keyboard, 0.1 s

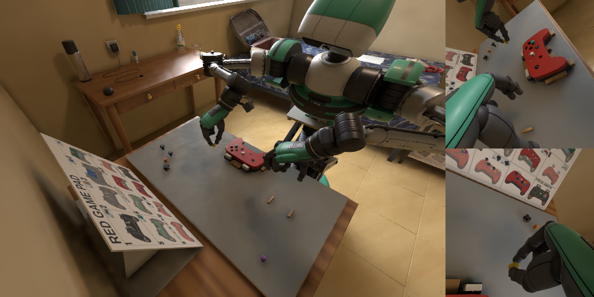R -43 468 558, -1 100 -1, -92 -1 -39, 1, tips 15 34 124, 16 56 126, 6 45 63, -10 43 56, -22 41 51. L 176 448 395, 0 100 0, 83 0 -55, 78, tips 15 0 124, 24 -93 125, 6 -94 125, -10 -40 66, -21 -39 60. Base. Camera 564, -1 67 74, 100 2 0

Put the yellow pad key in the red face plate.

R> d19 f2 w1 e4 x1
